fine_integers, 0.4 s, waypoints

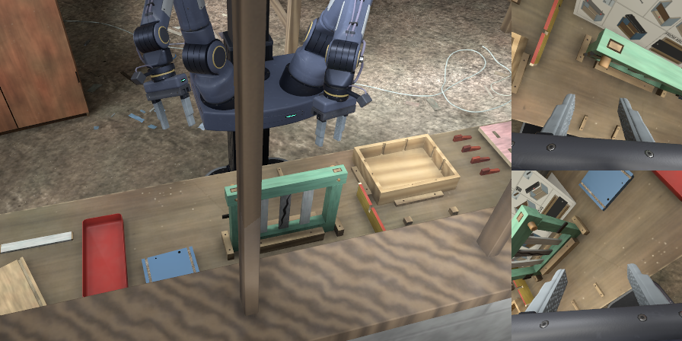R 377 -338 297, 48 12 -87, -52 -75 -40, 76. L 521 34 279, 20 -12 -97, 30 -94 18, 54. Base. Camera 1387 -418 1143, -67 20 -72, 27 96 1
37705,-33812,29688,-26303,9243,-6227,7560,52119,3394,27862,29373,4770,2704,5381,0,0,0

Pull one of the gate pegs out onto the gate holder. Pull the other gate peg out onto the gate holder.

43563,-30433,28999,-28619,5528,-6595,6361,52778,3003,27873,30168,2384,4750,4681,1,-14,-8
